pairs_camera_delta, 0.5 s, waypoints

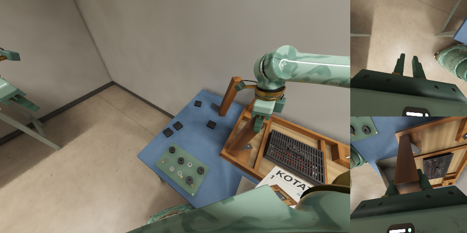R 306 28 426, 24 75 61, 61 -61 51, 44. L -493 -37 398, -10 48 87, 87 47 -16, 21. Base. Head -15 50. Camera 639, 0 -64 -77

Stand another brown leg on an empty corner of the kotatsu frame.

R: position x=+0 y=+5 z=+6 rotation rx=+0.0 ry=+0.0 rz=-0.1 grip=-10 | L: position x=+0 y=+0 z=+0 | base forward=+0 left=+0 turn_left=+0.0
